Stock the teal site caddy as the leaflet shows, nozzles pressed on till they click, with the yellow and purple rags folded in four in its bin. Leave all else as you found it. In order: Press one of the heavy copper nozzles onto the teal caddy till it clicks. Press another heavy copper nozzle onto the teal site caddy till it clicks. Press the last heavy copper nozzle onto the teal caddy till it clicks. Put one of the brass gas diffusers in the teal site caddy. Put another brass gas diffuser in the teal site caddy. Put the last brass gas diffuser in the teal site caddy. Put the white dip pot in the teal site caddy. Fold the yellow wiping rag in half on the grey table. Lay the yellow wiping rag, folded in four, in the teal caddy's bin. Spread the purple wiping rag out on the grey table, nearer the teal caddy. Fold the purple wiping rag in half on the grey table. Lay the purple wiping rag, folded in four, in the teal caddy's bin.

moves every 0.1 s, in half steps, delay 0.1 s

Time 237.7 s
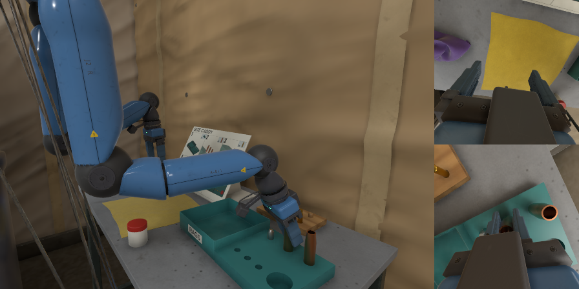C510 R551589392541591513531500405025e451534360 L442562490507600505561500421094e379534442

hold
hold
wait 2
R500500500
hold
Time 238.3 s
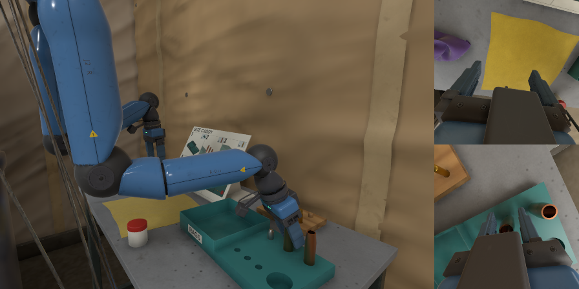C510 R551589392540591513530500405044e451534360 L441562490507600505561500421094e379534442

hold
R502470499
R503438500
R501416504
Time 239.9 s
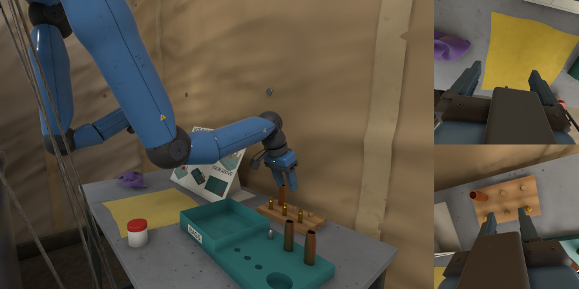C510 R562573447534591524559499419044e479525384 L441562490507600505561500421094e379534442

R517510596502484499500
R515508577501486502500
R511506553501490502500
R505502526
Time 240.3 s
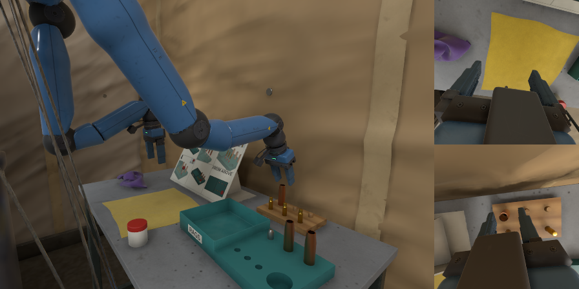C510 R565575465531591528567500426044e487517395 L442562490507600505561500421094e379534442

R502500509502498499500
hold
hold
R500520497
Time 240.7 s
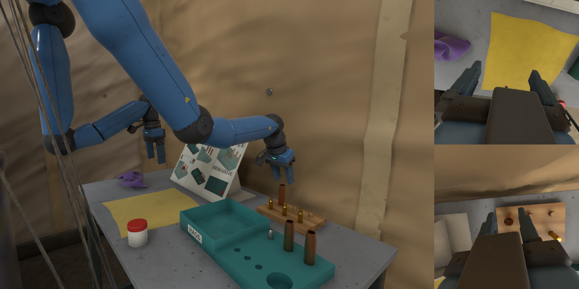C510 R565575466531591529567500426044e488516395 L441562490507600505561500421094e379534442

R502542499
R500552500
R500552500
R500548500
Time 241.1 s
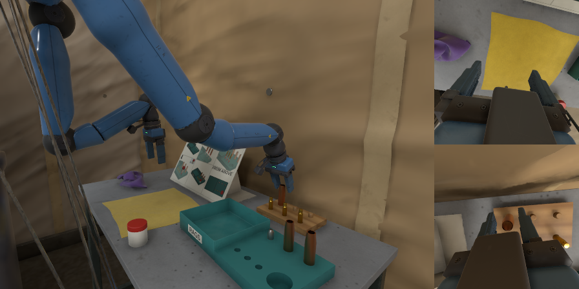C510 R565586465531591528567500426044e489515397 L442562490507600505561500421094e379534442

R500540500
R499522498
hold
hold
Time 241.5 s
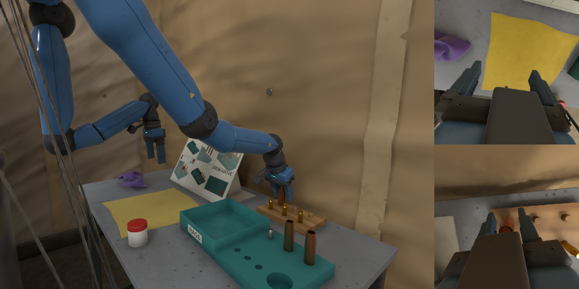C510 R565591465531591529567500426044e490513398 L442562490507600505561500421094e379534442

R500500500500500500460
R500500500500500500460
R500498500500500500460
R500500500500500500463
hold
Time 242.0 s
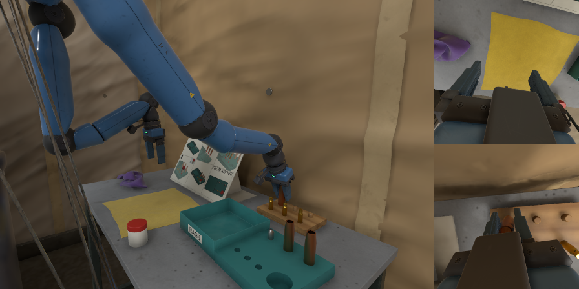C510 R565591465531591529567500426026e490513398 L441562490507600505561500421094e379534442

hold
hold
hold
R500474500
R498448497
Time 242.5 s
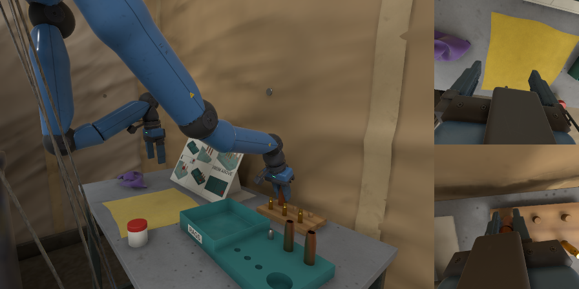C510 R565589465531591529567500426025e490514397 L442562490507600505561500421094e379534442

R491436479500502500500
R483440455500506500500
R476464430500510500500
R469490415500512500500
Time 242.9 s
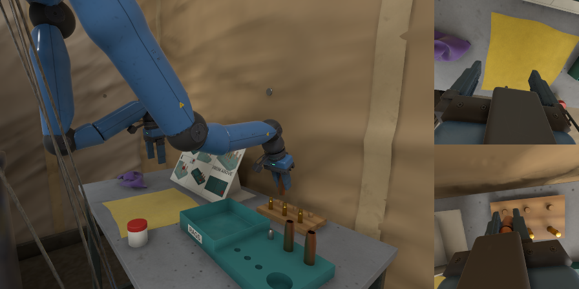C510 R562578456533590527564500423025e482522388 L441562490507600505561500421094e379534442

R467504409500512500500
R467506406498512501500
R466506407498514501500
R466506407500514500500
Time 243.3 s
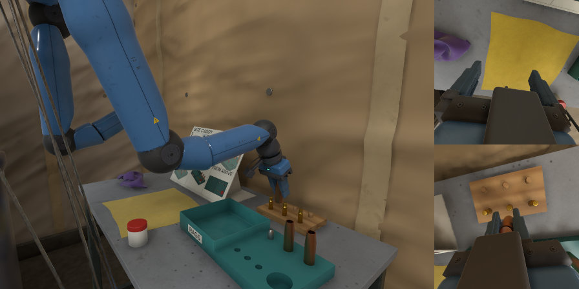C510 R553578434535591524555500417025e469530375 L442562490507600505561500421094e379534442

R466506405499512498500
R466504407499512498500
R468504411500512500500
R469506415500512500500
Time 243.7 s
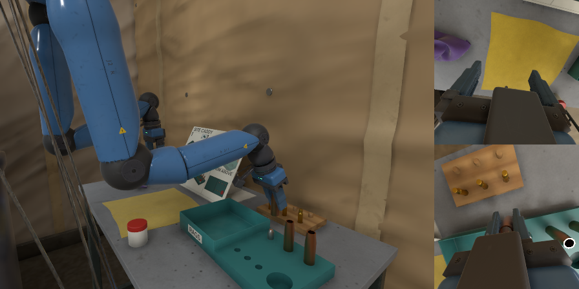C510 R547579416537590521549500413025e456534364 L441562490507600505561500421094e379534442

R474504431498510501500
R483502452498506501500
R492502476500504500500
hold
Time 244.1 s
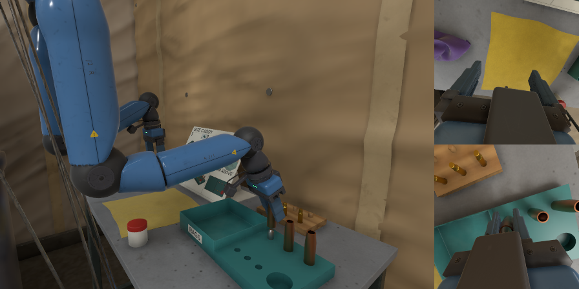C510 R542580405538590519544500410025e448534359 L441562490507600505561500421094e379534442

hold
hold
R498512501
R498526501
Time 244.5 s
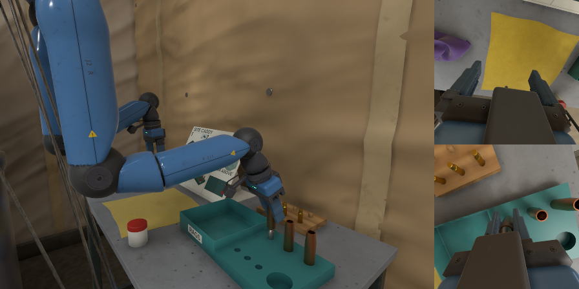C510 R542581405538591519543500410025e448534359 L442562490507600505561500421094e379534442

R500534500
R500534500
R500532500
R498528501
